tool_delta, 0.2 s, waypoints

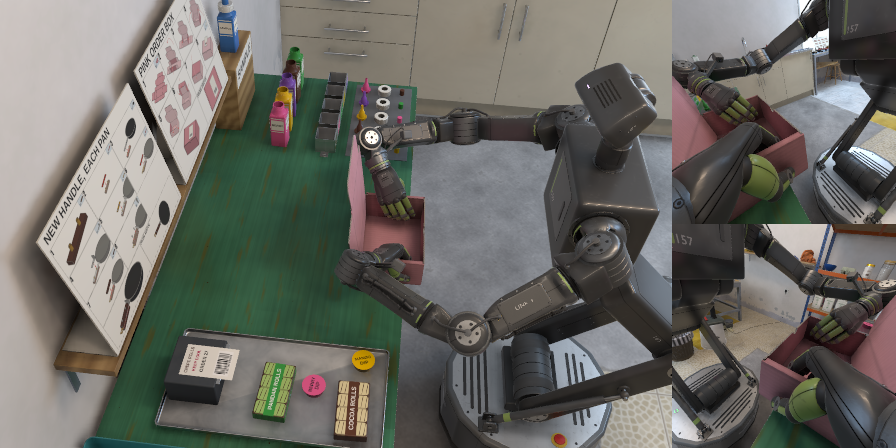R 222 1329 1335, 48 87 -9, 10 -16 -98, 11, tips 16 32 125, 21 57 126, 4 58 125, -13 52 122, -28 54 109. L 199 1327 1110, 50 86 2, -31 20 -93, 3, tips 17 -38 121, 22 -59 127, 5 -54 123, -11 -50 116, -23 -46 103. Base. Camera 2160, 1 72 69, 100 -2 0

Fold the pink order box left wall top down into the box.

R498498509497505502496t500504499i500500500m500500500r500500500l501500500 L496503514500503497497t500498499i500500499m500500500r500500500l501500500 B500500500
